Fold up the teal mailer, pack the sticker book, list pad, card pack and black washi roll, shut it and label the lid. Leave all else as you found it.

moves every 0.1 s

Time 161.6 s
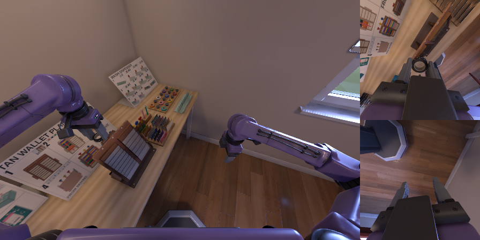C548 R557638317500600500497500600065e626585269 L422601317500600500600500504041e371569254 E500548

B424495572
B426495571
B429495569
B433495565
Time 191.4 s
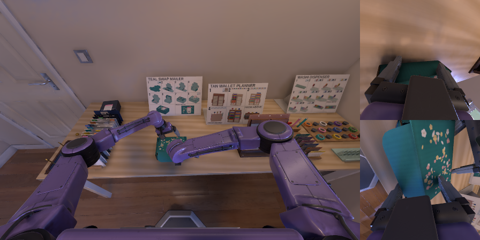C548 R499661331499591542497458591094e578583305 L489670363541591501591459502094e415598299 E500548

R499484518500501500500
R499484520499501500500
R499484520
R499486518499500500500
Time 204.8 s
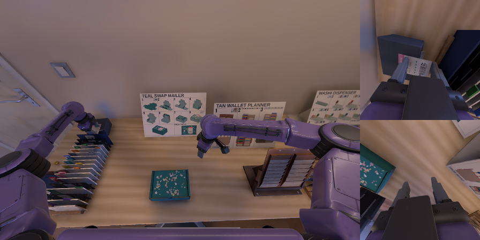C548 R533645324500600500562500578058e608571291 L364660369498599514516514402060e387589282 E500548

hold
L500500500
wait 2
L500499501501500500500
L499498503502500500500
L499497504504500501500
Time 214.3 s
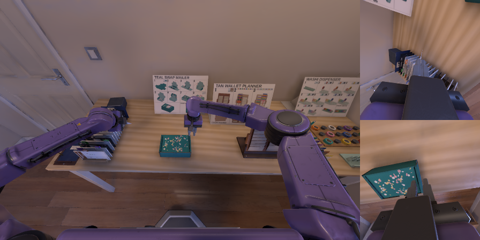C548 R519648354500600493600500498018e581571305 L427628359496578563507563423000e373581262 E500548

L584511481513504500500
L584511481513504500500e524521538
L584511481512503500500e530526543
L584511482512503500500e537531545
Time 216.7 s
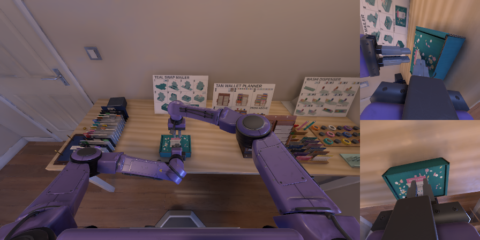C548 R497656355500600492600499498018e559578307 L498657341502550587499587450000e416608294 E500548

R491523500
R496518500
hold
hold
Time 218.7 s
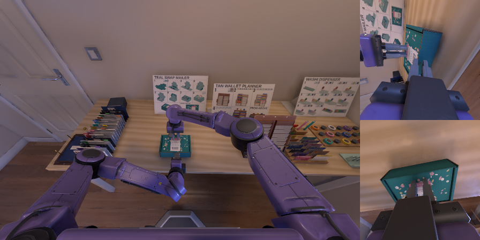C548 R495661355500600493600500498018e556581307 L498662327502550587499587450012e417610294 E500548

L499519503e509494507
R500503498 L500514507e508492508
R500503495 L500509510e507490508
R500503490 L500505509e506490507
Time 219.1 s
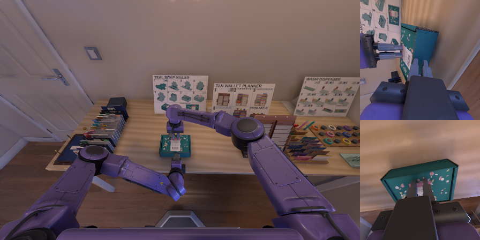C548 R495661354500600494600500498018e556581306 L498666328502550587499587450012e420608296 E500548

R500503484 L500502506
R500504478
R500504475e514496501
R500505472e514496501
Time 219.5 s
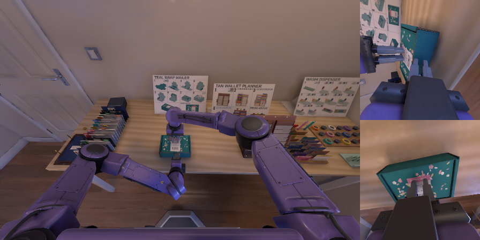C548 R495662349500600494600500498018e560579307 L498666329502550587499587450012e421607297 E500548

R500504471e516497500
R500504472
R500504474
R500504480
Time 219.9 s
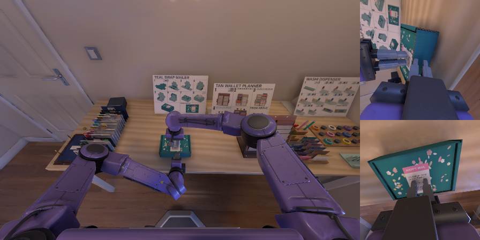C548 R495661342500600494600500498018e564578307 L498666329502550587499587450012e421607297 E500548

R500504486
R500501492 L500499499
R500497497 L499498495
R504489502 L494496491
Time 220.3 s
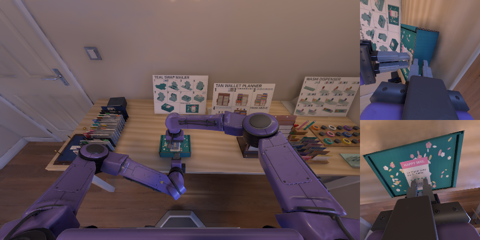C548 R495661339500600493600500498018e565576307 L498666328502550587499587450012e421607297 E500548

R509479509 L484493488
R518473510500500500500e517486499 L479486488498500500500
R527475505501500500500e527486498 L482477492494500500500
R539479497502500500500e541485495 L480471499488500500500
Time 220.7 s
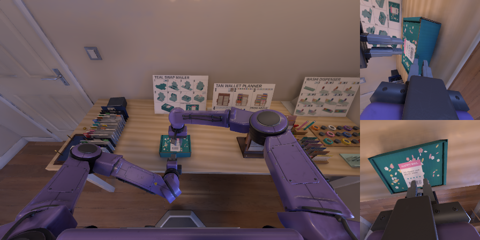C548 R500655342500600494600500498018e569573307 L492661325502552585499585448012e416605296 E500548

R551480491503500500500e553480490 L471468508482500501500
R560479487503500500540e561480485 L456469515477500501500e445449487
R562478485503500500540e562480480 L443469520474500501500e435444475
R558480485503500500540e557484477 L438471521473500500540e435448464
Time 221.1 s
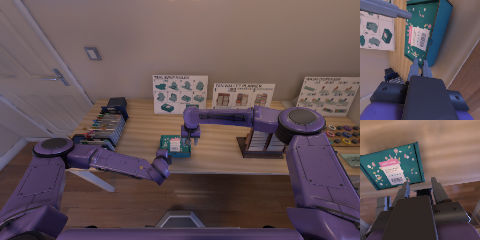C548 R517648338499600497600500498071e585567303 L479653330501571571498571429012e401591294 E500548

R550483486502500499536e549487477 L440473520475500500540e444457461
R542486489 L448476518478500499540
R534489491501500499500 L457480515482500499540
R527491494 L465484513486500499540
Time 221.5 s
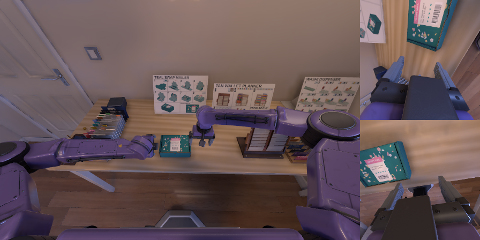C548 R530644335500600499600500498094e599564297 L463645335501585553498553415092e386579283 E500548

R521494495 L472487510489500500513
R515495496 L477490508491500500500
L482492506493500500500
R505499499500500500500 L487494505495500500500
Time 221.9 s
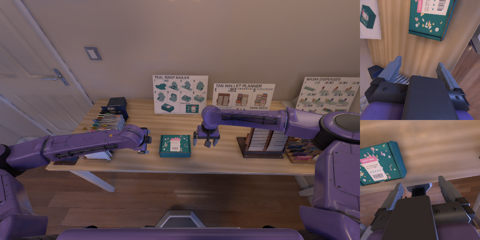C548 R535643334500600500600500498094e604562293 L456642338501590544498545410094e382576278 E500548

hold
hold
R500500500
hold
hold
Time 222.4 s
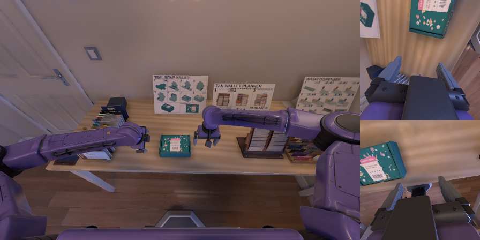C548 R535643334500600500600500498094e604562293 L455642338501590543498543410094e381575277 E500548

R488503501501500500460
R475507503501499500460e481505513
R458513506501499500460e465509522
R444518508501499500470e451511527
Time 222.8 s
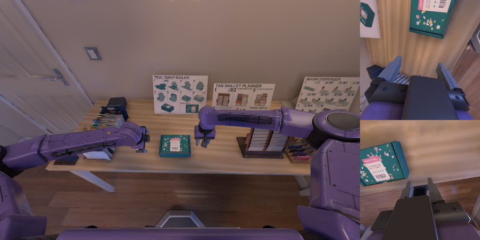C548 R529644335500600500600500499036e599563296 L455642338501590543498543410094e381575277 E500548

R434521509501499500500e441513528
R430523509501499500500e437515525
R436523507e443517519
R445522506501499501500e449518514
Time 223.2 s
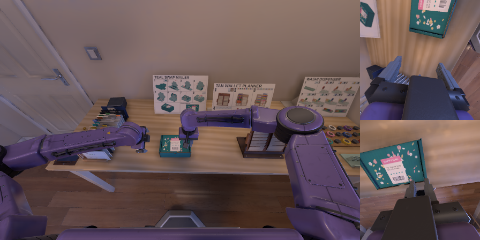C548 R510651337501600501600499500024e582567304 L455642338501590543498543410094e381575277 E500548

R458521503e460516509
R469520502e471514505
R478518501e479513503
R484516500e484512502
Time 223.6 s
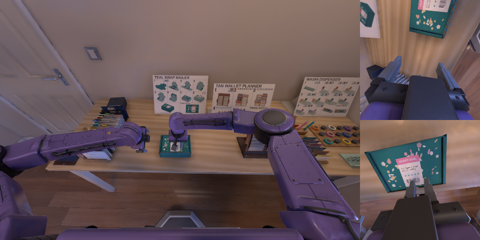C548 R499657338500600501600500500024e571572307 L455642338501590543498543410094e381575277 E500548

R487513500
R490511500
R494510500
R497510500
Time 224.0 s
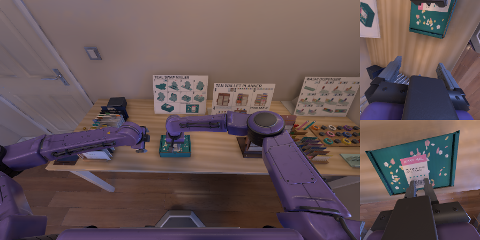C548 R495661338500600501600500500024e567575307 L455641338501590543498543410094e381575277 E500548

R499508500501500500500
R500506500502500500500
R500504500504500500500
R500504500505500500500
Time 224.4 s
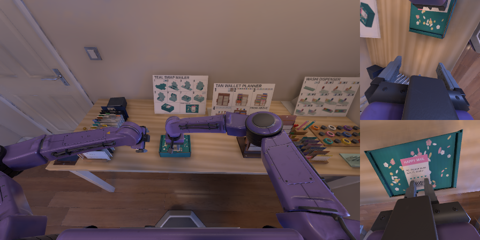C548 R495662339500600504600500500024e566575307 L455641338501590543498543410094e381575278 E500548

hold
hold
hold
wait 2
R500499500499500500500
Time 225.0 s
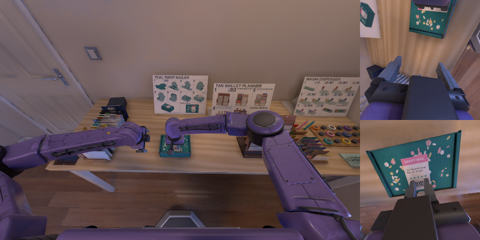C548 R495662339500600507600500500024e567574307 L455641338501590543498543410094e381575278 E500548

R501493500
R506484500498500500500e510493499
R512475500498500500500e517488498
R525469498e529484496
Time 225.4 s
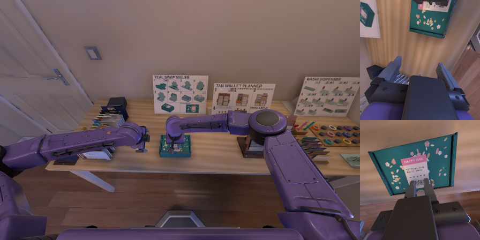C548 R496659338500600505600500500024e569573306 L455642338501590543498543410094e381575277 E500548

R538468496498500500500
R552470495497501500500
R562474493e559482483
R564479492e558486480
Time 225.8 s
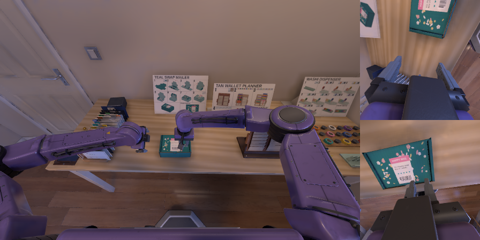C548 R509649337500600503600500500024e582566304 L455642338501590543498543410094e381575277 E500548

R560483491498501500540e552489479
R551486492498501499540e543492480
R542489493498501499540
R534491495498501499530
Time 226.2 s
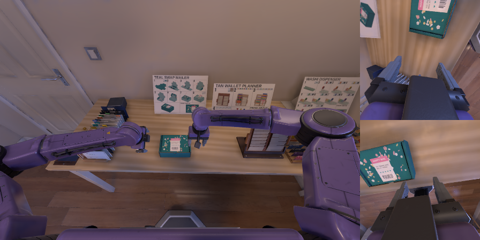C548 R525645335500600502600500499078e597564298 L455642338501590543498543410094e381575277 E500548

R528493496
R522495497
R517496498499500500500
R511497498
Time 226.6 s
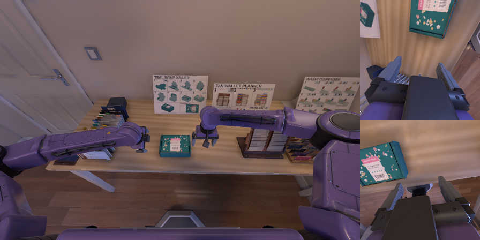C548 R533643334500600501600500498094e603562294 L455642338501590543498543410094e381575277 E500548

hold
hold
R501500500
hold
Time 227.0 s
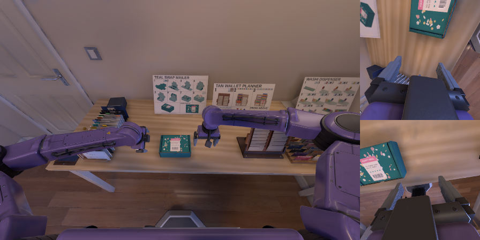C548 R535642334500600500600500498094e604562293 L455642338501590543498543410094e381575277 E500548

hold
hold
hold
hold
